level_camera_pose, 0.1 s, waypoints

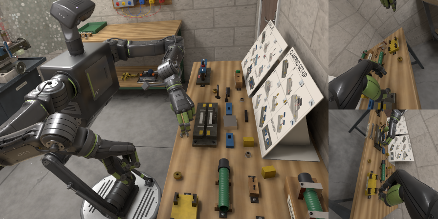R -150 503 462, 27 91 -30, 69 4 73, 0, tips 14 37 123, 19 48 125, 6 44 68, -10 41 60, -22 40 55. L 3 588 778, 13 98 -13, -25 15 96, 40, tips 15 -20 124, 24 -74 125, 7 -74 125, -10 -40 66, -22 -39 60. Base. Camera 703, -6 54 84, 99 12 0
R463626366527591470569504573000t500500500i500500500m500500500r500500500l500500500 L501647445513598487475515596040t500500500i500500500m500500500r500500500l500500500 B500500500

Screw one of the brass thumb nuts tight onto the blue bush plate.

Rt501503500i499502500l501500501 L495649421506599490480511597039 B499499500
